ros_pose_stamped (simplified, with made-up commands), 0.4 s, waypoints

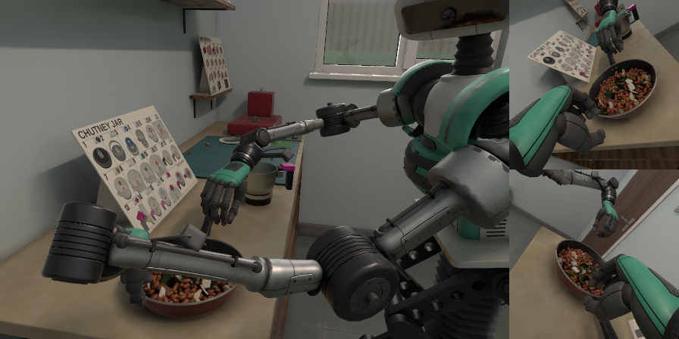R 512 37 885, 9 34 -94, 27 90 35, 19, tips 16 32 123, 21 64 125, 4 68 125, -13 69 122, -27 71 109. L 569 325 905, 4 -24 -97, -33 91 -24, 26, tips 15 -27 124, 21 -68 125, 4 -69 125, -12 -69 122, -27 -71 109. Base. Camera 334 732 1244, 16 -94 -32, -98 -17 3
right_pose: {position: {x: 0.5125, y: 0.0365, z: 0.8848}, orientation: {x: 0.142, y: 0.974, z: 0.176, w: 0.023}}
right_gripper: {position: 0.0193}
right_thumb: {thumb_x: 0.0158, thumb_y: 0.0318, thumb_z: 0.1229}
right_index: {index_x: 0.0207, index_y: 0.0644, index_z: 0.1247}
right_middle: {middle_x: 0.0043, middle_y: 0.0677, middle_z: 0.1248}
right_ring: {ring_x: -0.0125, ring_y: 0.0689, ring_z: 0.1216}
right_little: {little_x: -0.0275, little_y: 0.0713, little_z: 0.1093}
left_pose: {position: {x: 0.5690, y: 0.3251, z: 0.9052}, orientation: {x: 0.166, y: -0.978, z: 0.123, w: 0.001}}
left_gripper: {position: 0.0263}
left_thumb: {thumb_x: 0.0151, thumb_y: -0.0275, thumb_z: 0.1238}
left_index: {index_x: 0.0208, index_y: -0.0683, index_z: 0.1251}
left_middle: {middle_x: 0.0041, middle_y: -0.0693, middle_z: 0.1251}
left_ring: {ring_x: -0.0124, ring_y: -0.0687, ring_z: 0.1218}
left_little: {little_x: -0.0273, little_y: -0.0711, little_z: 0.1093}
base: {forward: 0.0000, left: 0.0000, turn_left: 0.000}

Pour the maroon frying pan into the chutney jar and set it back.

right_pose: {position: {x: 0.5131, y: 0.0369, z: 0.8839}, orientation: {x: 0.142, y: 0.974, z: 0.176, w: 0.024}}
right_gripper: {position: 0.0283}
right_thumb: {thumb_x: 0.0148, thumb_y: 0.0248, thumb_z: 0.1249}
right_index: {index_x: 0.0207, index_y: 0.0684, index_z: 0.1257}
right_middle: {middle_x: 0.0043, middle_y: 0.0681, middle_z: 0.1251}
right_ring: {ring_x: -0.0126, ring_y: 0.0688, ring_z: 0.1217}
right_little: {little_x: -0.0274, little_y: 0.0709, little_z: 0.1093}
left_pose: {position: {x: 0.5531, y: 0.2854, z: 0.8849}, orientation: {x: 0.024, y: -0.986, z: 0.167, w: 0.002}}
left_gripper: {position: 0.0277}
left_thumb: {thumb_x: 0.0151, thumb_y: -0.0255, thumb_z: 0.1238}
left_index: {index_x: 0.0208, index_y: -0.0684, index_z: 0.1261}
left_middle: {middle_x: 0.0040, middle_y: -0.0686, middle_z: 0.1250}
left_ring: {ring_x: -0.0125, ring_y: -0.0685, ring_z: 0.1218}
left_little: {little_x: -0.0273, little_y: -0.0712, little_z: 0.1094}
base: {forward: 0.0000, left: 0.0002, turn_left: 0.000}
